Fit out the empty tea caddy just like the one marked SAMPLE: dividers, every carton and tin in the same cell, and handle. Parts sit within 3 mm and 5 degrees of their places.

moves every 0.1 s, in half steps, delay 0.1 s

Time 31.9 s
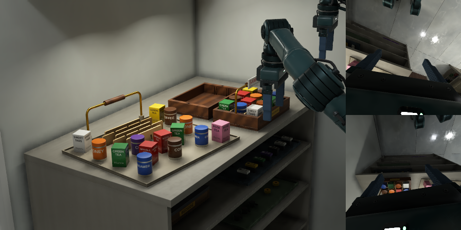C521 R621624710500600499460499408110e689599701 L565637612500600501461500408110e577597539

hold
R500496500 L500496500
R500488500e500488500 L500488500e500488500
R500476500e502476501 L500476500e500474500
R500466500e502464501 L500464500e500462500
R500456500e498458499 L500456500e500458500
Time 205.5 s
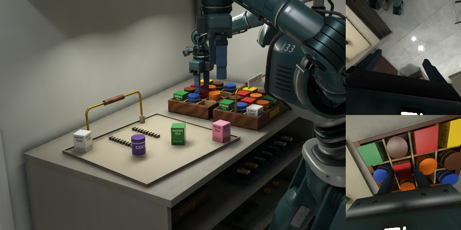C521 R522679792501600499555500584052e587598765 L525592557499600500509500400110e575567509

R446458443505496509500
R432474429505496509500
R423490421505496509500
R421498420504496511500
R422500418504496511500
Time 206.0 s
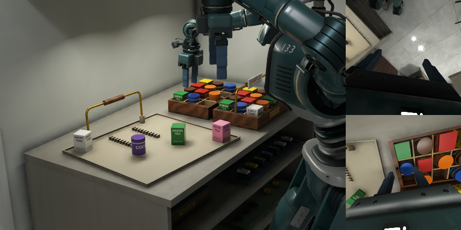C521 R508669777494600503551500586052e584600765 L525591557499600500509500400110e575567509

R422500418504496511500
R422500418507496511500
R422500418507496511500
R421500417504494511500
R422500418504494511500
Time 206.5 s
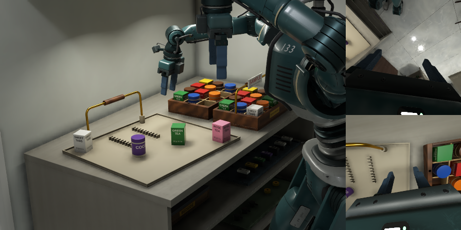C521 R487669755484598508548501588052e570608764 L525592557499600500509500400110e575567509

R424500419505496512500e425528475
R422500418507496511500e426524470
R422500418507496511500
R422500418504496511500
R422500418504496511500
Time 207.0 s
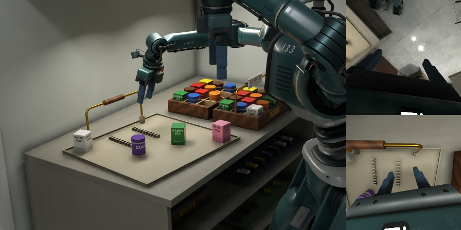C521 R469669735475596511545501590052e551616756 L525592557499600500509500400110e575567509

R422500418507496511500
R422500418507494511500
R422498418505494512500
R422498418505496512500
R422498418505496512500
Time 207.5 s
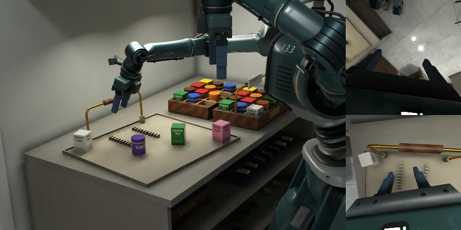C521 R446669711465592515540501592052e531622741 L525592557499600500509500400110e575567509

R424502419505496512500
R427510422507494511500
R441520436505496509500
R462530461502498507500
R481530485
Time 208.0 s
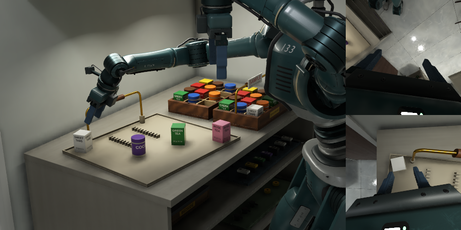C521 R427671690456588518537499593052e517624720 L525592557499600500509500400110e575567509

R495518496
hold
hold
hold
hold
